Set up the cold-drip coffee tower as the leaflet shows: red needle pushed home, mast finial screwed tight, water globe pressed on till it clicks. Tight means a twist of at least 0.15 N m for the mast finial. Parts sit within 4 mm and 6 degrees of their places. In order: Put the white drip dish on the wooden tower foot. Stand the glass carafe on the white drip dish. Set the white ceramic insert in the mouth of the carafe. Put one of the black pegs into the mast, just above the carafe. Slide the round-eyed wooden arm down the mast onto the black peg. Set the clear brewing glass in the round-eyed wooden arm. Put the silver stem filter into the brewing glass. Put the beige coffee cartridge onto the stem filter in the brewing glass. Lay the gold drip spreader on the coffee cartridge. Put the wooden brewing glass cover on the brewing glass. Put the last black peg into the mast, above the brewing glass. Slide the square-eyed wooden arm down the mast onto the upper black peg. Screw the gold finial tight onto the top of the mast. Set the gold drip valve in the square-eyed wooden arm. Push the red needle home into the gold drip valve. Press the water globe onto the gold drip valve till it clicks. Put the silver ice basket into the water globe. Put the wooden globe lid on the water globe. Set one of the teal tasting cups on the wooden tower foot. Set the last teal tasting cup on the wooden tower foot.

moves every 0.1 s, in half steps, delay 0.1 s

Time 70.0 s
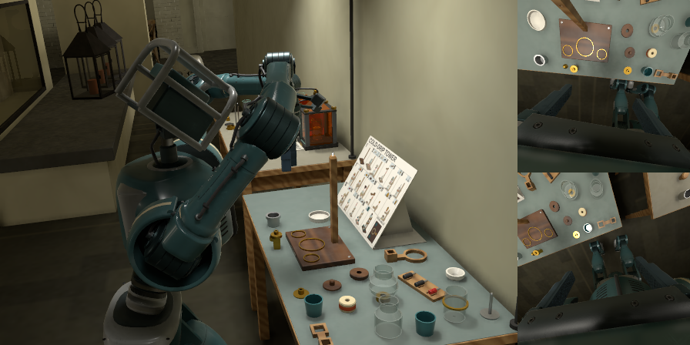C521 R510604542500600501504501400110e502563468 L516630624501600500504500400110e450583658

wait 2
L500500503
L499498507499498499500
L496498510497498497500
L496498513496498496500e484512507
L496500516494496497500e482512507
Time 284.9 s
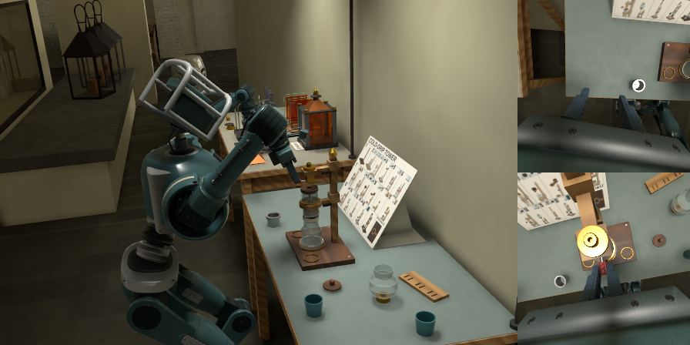C521 R522660651536593506516500401012e501591574 L495659747526597500499500400052e422646770

R483498503503500483500
R490498504503500483500
R493498504502500487500
hold
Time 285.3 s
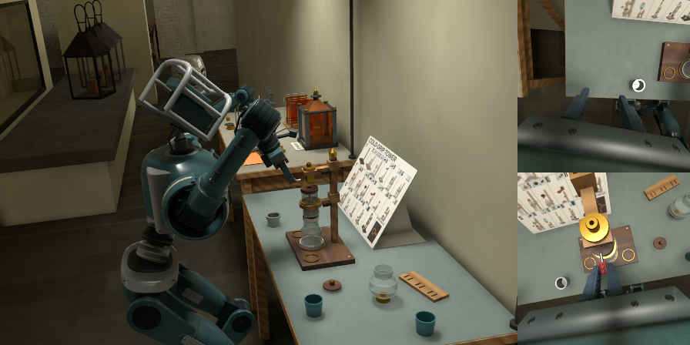C521 R519659651546588508516500401012e497587576 L495659747526597500499500400052e422646770

R499500501
hold
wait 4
R509500497500498497500
R517500494501498496500
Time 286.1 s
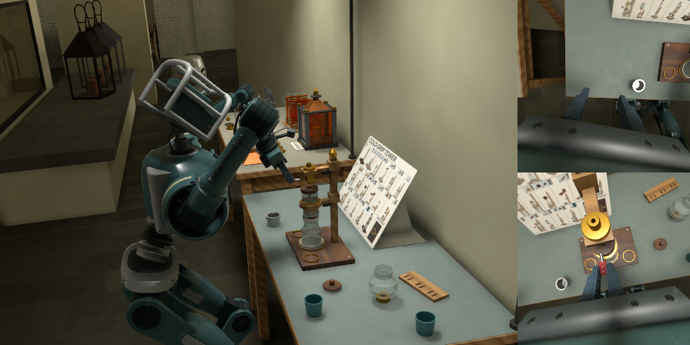C521 R519659652547588508516500401012e496586576 L495659747526597500499500400052e422646770

R520500495501498496500
R518500499
Re499496501
hold
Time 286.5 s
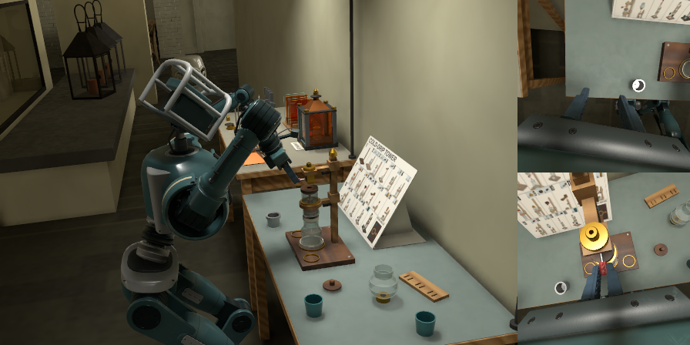C521 R522659651549586509518500402012e497587575 L495659747526597500499500400052e422646770

hold
hold
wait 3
R506500500
R511498503
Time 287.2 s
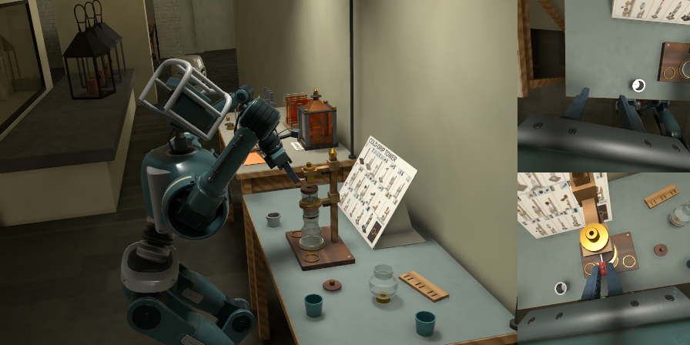C521 R522659651550586509518500402012e497586575 L495659747526597500499500400052e422646770

R514498503
R513500502
R513500502
R511498503
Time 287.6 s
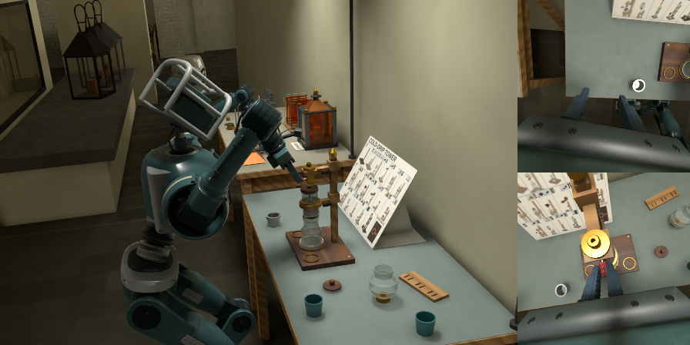C521 R525659651549586509518500402012e498587575 L495659747526597500499500400052e422646770

R513498504
R511500503
R508500500
hold
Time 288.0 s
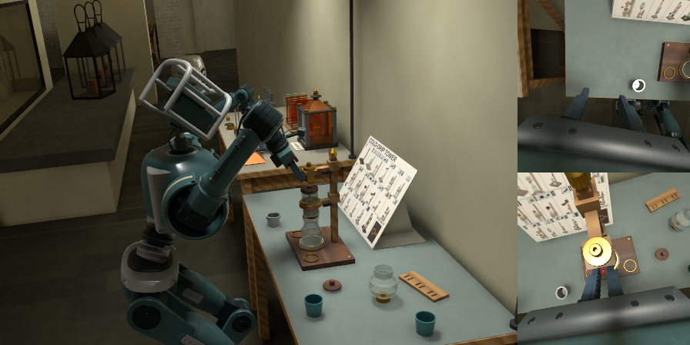C521 R527659652549587509518500402012e499588576 L495659747526597500499500400052e422646770

R503500500
hold
hold
R500500500500500500514
hold
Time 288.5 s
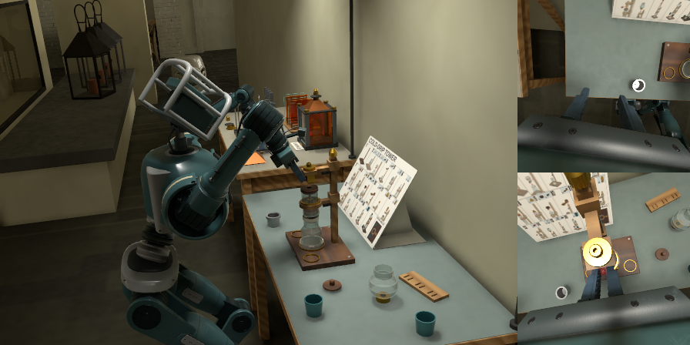C521 R527659652549587509518500402012e499588576 L495659747526597500499500400052e422646770

hold
hold
R500500500
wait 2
R480490497
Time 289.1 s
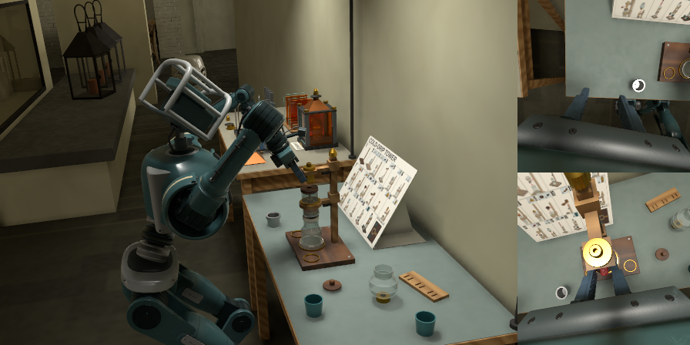C521 R528659652549587509518500402026e499588575 L495659747526597500499500400052e422646770

R458482491
R448480481500498500500
R454488467500496503500e476488464
R481510440499492507500e491506436
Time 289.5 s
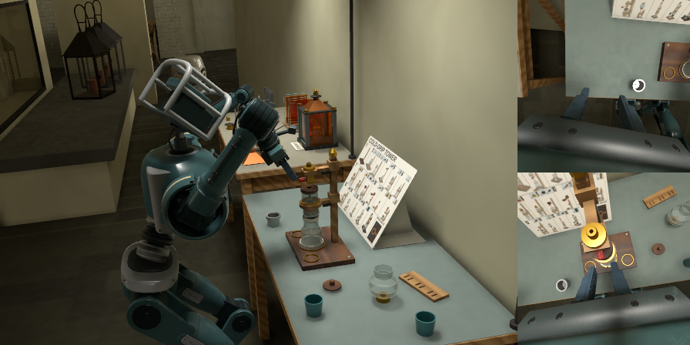C521 R519656649549587510519500402026e496586573 L495659747526597500499500400052e422646770

R506530418497488508540
R523542407497484511540
R529542407497484511540
R539540408496484510535e501562398
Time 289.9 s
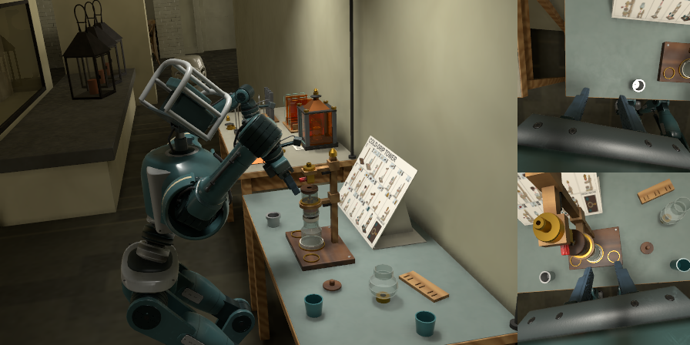C521 R521662631542590513528500404043e496591555 L495659747526597500499500400052e422646770

R549538413496484510500e494564411
R557536421496484510500e494564425
R566534424494486508500
R571530427496486507500
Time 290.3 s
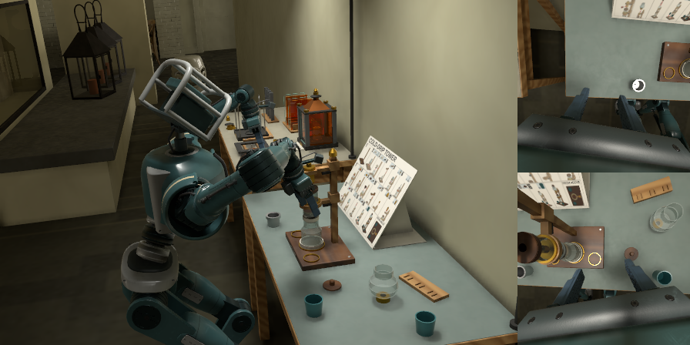C521 R532670613533593515540501408074e496606535 L495659747526597500499500400052e422646770

R574530430496486507500
R577530433494486506500
R578528434494486506500e504528487
R577526436493486507500e507520496
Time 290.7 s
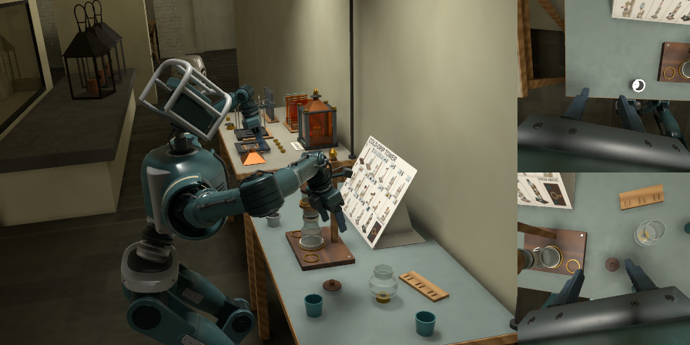C521 R548677598526595515549500413074e495617526 L495659747526597500499500400052e422646770

R580526436494486508500e514520503
R580528436496486507500e520518509
R577530436494486506500
R570536443493486504500
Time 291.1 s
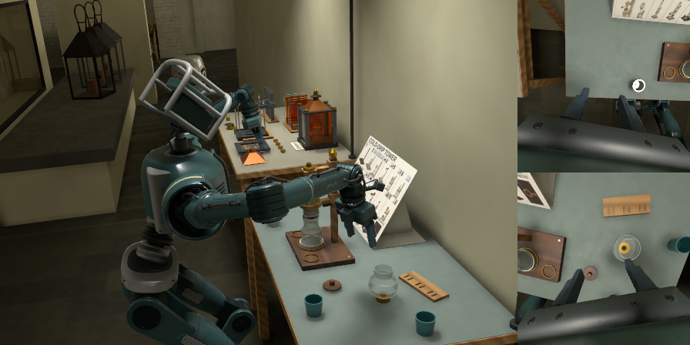C521 R564683584518597514558501419074e498622526 L495659747526597500499500400052e422646770

R560542452493488504500
R538540471497492503500
R519534485
R507520496499500499500
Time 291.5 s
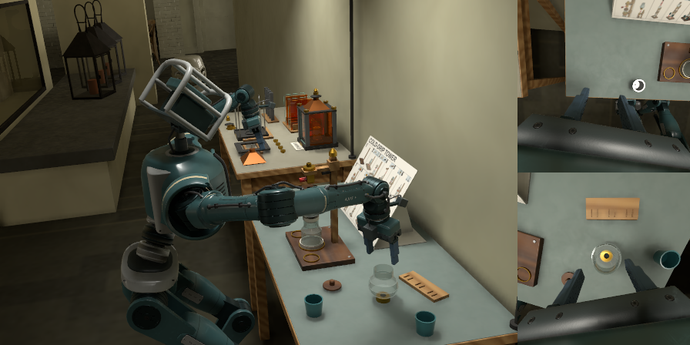C521 R575692575514598512564501423074e504626529 L495659747526597500499500400052e422646770

hold
hold
hold
hold
hold
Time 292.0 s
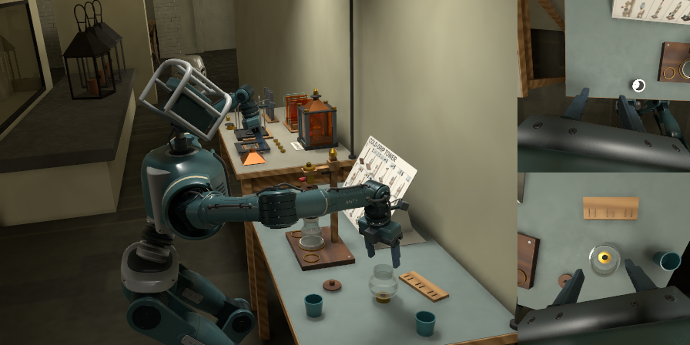C521 R575694574514598511564499423074e504627530 L495659747526597500499500400052e422646770

hold
R501516501499500501500
R501532504
R500540503499500501500
R500540500e508524500
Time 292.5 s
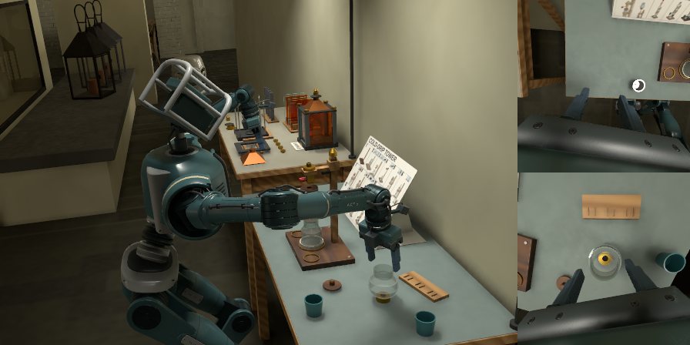C521 R576698575513599510564499423074e505629530 L495659747526597500499500400052e422646770

R500532500e508524500
R500524500
R500510500500500500500
R500504500
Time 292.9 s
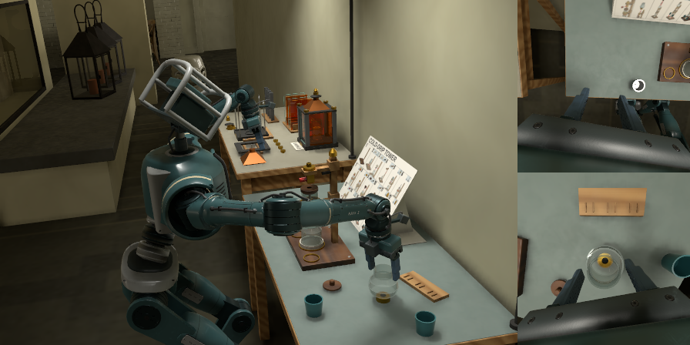C521 R576704575513599510564499423074e507633530 L495659747526597500499500400052e422646770

hold
R500500500500500500460
R500500500500500500460
R500500500500500500460
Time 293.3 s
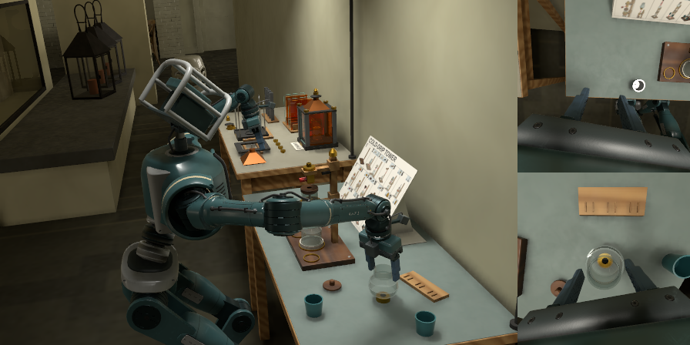C521 R576705575513599510564499423069e507633530 L495659747526597500499500400052e422646770

R500500500500500500460
R500500500500500500460
R500500500500500500490
R500500500500500500490
R500500500500500500490
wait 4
R499478501
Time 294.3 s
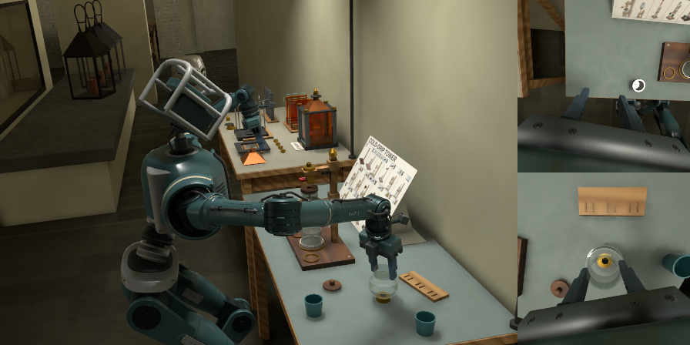C521 R576705575513599510564499423053e507633530 L495659747526597500499500400052e422646770

R497458506
R493442515
R486436525
R476426541e493462507
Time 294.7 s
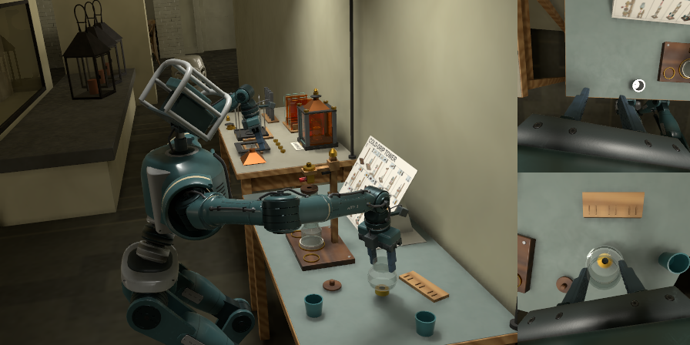C521 R575697576513599510564499423053e506630530 L495659747526597500499500400052e422646770

R468422553
R466420562
R463420565501500499500
R461420566
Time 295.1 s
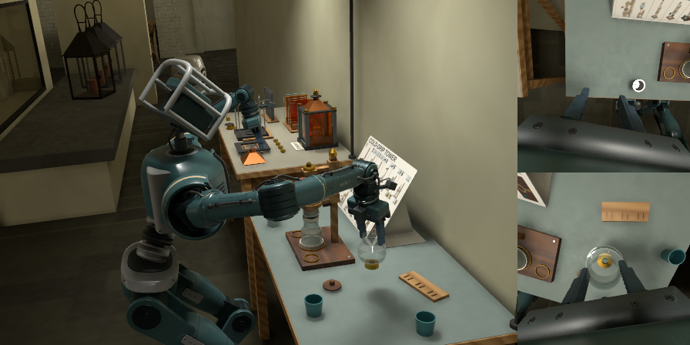C521 R569681587513599510564499423053e505623533 L495659747526597500499500400052e422646770

R463420565e500456528
R466420565500500500500e500452534
R464420566e500454537
R463422565500500497500e498456538
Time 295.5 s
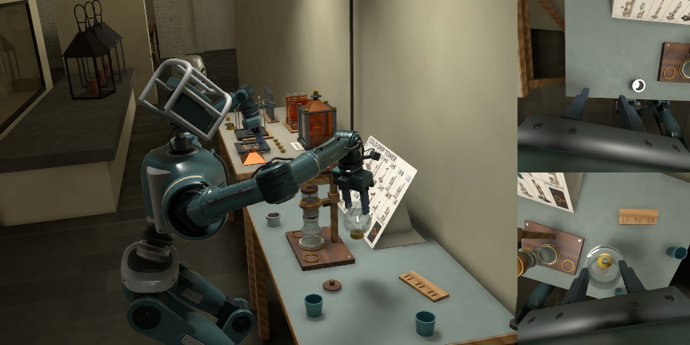C521 R561663601514598510564499423053e505613538 L495659747526597500499500400052e422646770

R463420565e497456542
R463420565e495458547
R464422566e495458549
R464422566e493458552
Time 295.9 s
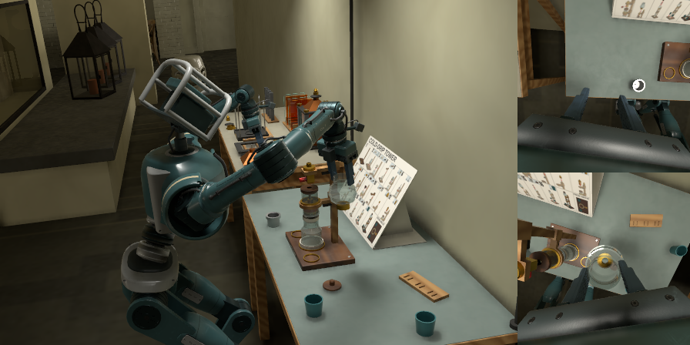C521 R553646615516598510564498423053e504604547 L495659747526597500499500400052e422646770

R464420566501500499500e490458555
R464422566e488460559
R463424568e487462564
R460430570e485466568
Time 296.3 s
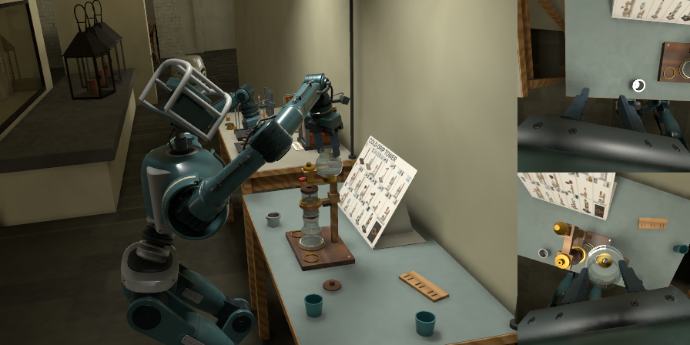C521 R545629630516598511564498423053e502595560 L495659747526597500500500400052e422646770

R458438575501498499500e482470571
R457464576e484478564
R458492572500500497500e490486552
R473516549e497494528
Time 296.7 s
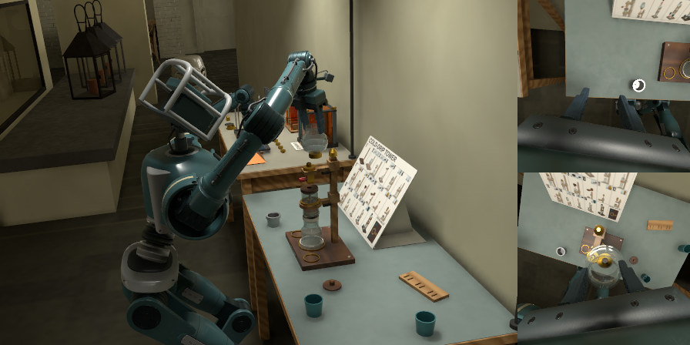C521 R536617646516598511564498423053e499588575 L495659747526597500500500400052e422646770

R486528523e501502507
R497522506501500501500
R500506500
hold
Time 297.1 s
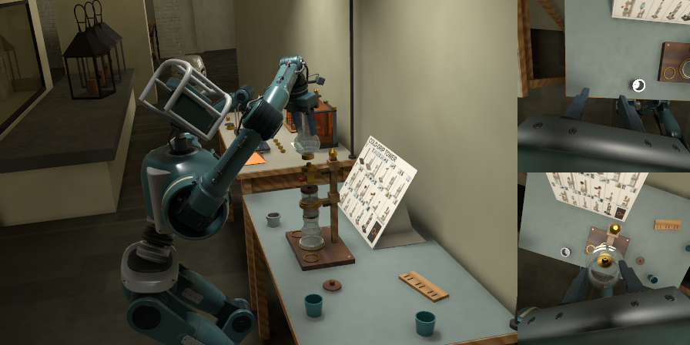C521 R532621652517598511564497423053e499588578 L495659747526597500499500400052e422646770

hold
hold
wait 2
R501508501
R504516501
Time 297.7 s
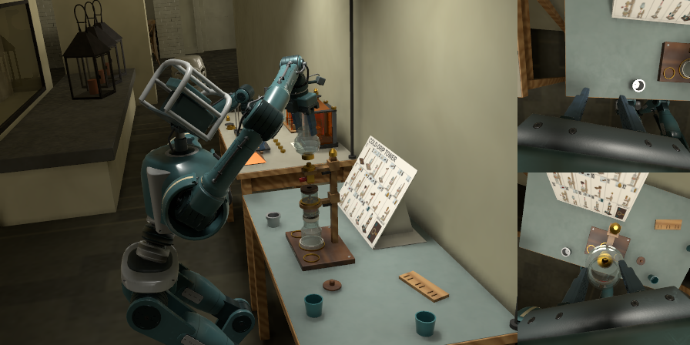C521 R532621653517598512564498423053e499588578 L495659747526597500499500400052e422646770

R503518500
R501516499
R500516500
R501516501
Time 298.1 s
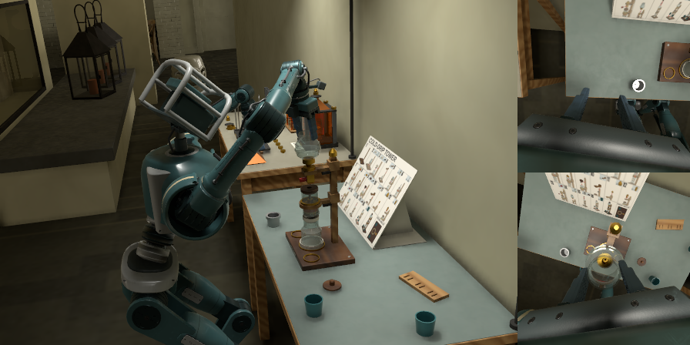C521 R533625653517598512564498423053e500589577 L495659747526597500499500400052e422646770

R501520499500500503500
R501524499
R500522500500500500500
R501526501
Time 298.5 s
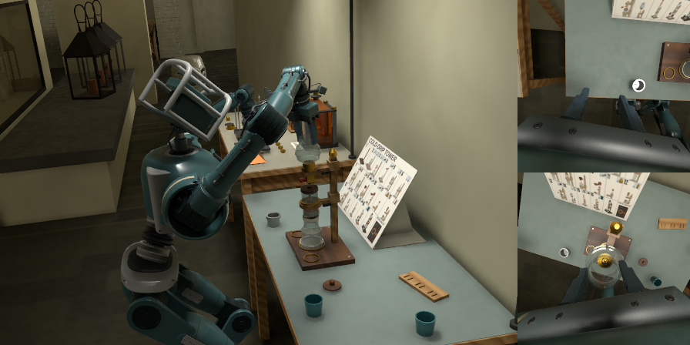C521 R533628653517598512564498423053e501591576 L495659747526597500499500400052e422646770

R504526501
hold
hold
R504512501e500500503
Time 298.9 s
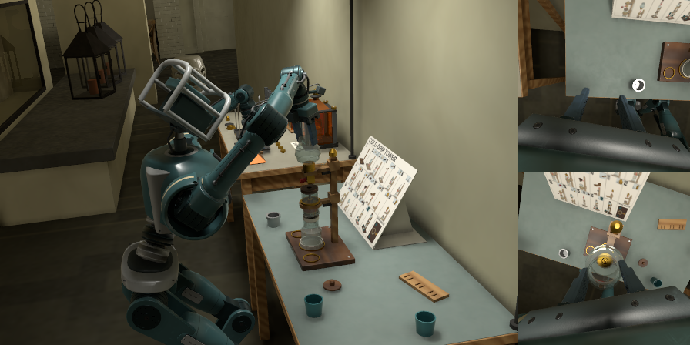C521 R532629653518598512564498423053e501591576 L494659747526597500499500400052e422646770

R503502500e497496506
R501492501
R500484500
R500486500
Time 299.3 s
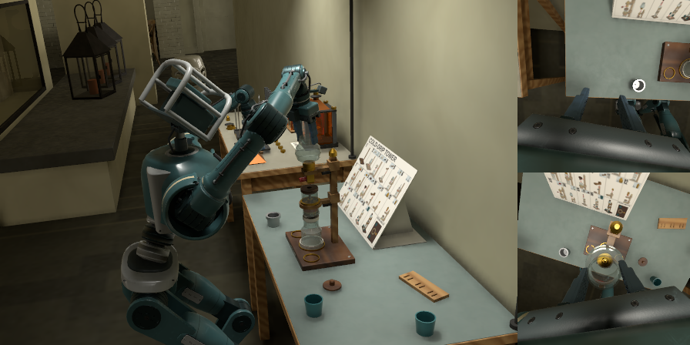C521 R533628653516598511564498423053e501590577 L495659747526597500499500400052e422646770

hold
R500496500
hold
hold
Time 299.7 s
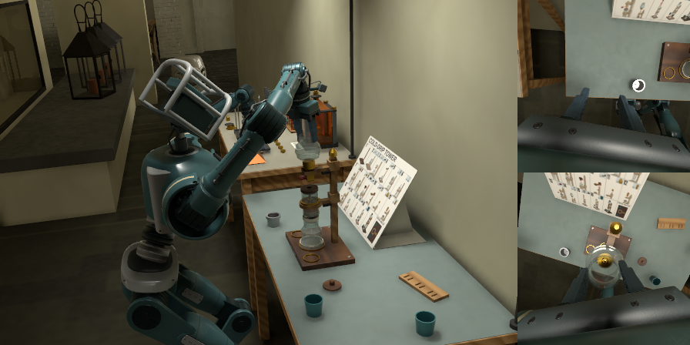C521 R533626653516598511564498423053e501590577 L495659747526597500499500400052e422646770

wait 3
R500504500
R500510500
R500508500
R500502500
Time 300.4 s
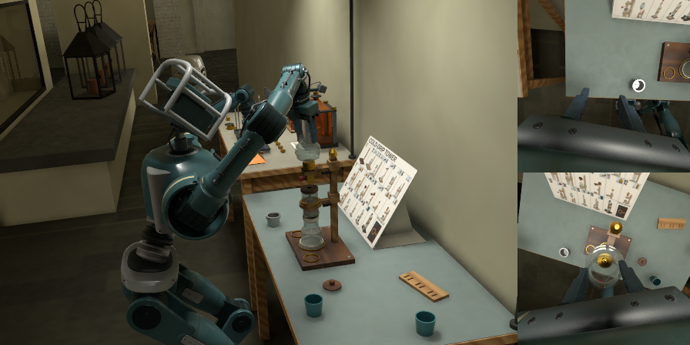C521 R533627653517598511564498423053e501590577 L495659747526597500499500400052e422646770

R500498500
hold
R500500500500500500513
hold
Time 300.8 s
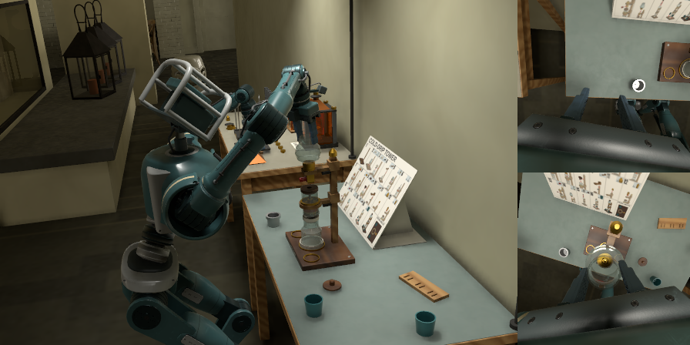C521 R533628653516598511564498423053e501590577 L495659747526597500499500400052e422646770

hold
hold
hold
hold
R500476500
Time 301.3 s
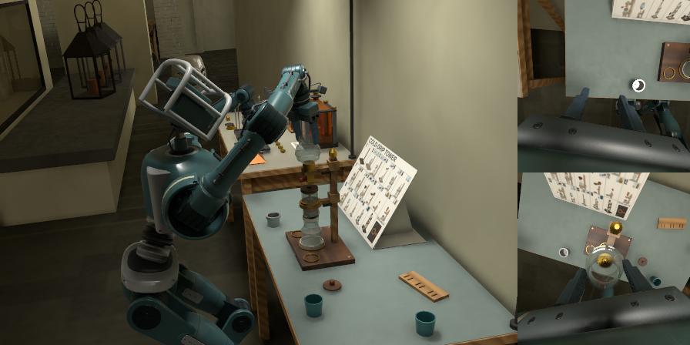C521 R533628653516598511564498423066e501590577 L495659747526597500499500400052e422646770

R499452501
R494440511501498499500e481484524
R487442524503496497500e477482534
R470462552503492494500e480486545
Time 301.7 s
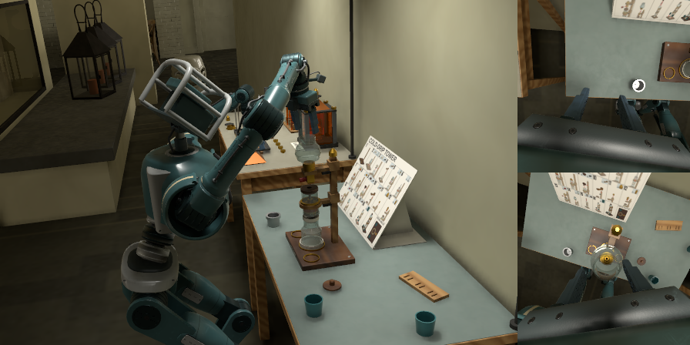C521 R532618654517598512565499424066e499588580 L495659747526597500499500400052e422646770

R453488580504488493510e483490554
R447514591507486493500e488494548
R448532590511484492500e494500537
R456556577511482492500e503506523
